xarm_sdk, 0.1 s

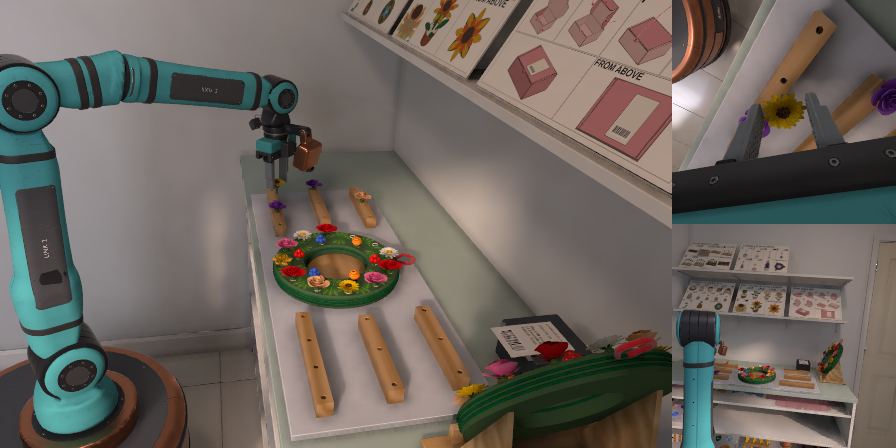R 498 354 939, 0 0 -100, 51 86 0, 44. Base. Camera 629 -953 1499, 2 89 -46, 100 0 4
arm.set_servo_cartesian([498.0, 353.8, 939.2, -179.9, 0.1, 149.6])
arm.set_gripper_position(342)
base.move(0.0, 0.0, 0.0)

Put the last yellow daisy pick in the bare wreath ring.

arm.set_servo_cartesian([538.6, 317.4, 954.7, -179.7, 0.1, 149.5])
arm.set_gripper_position(283)
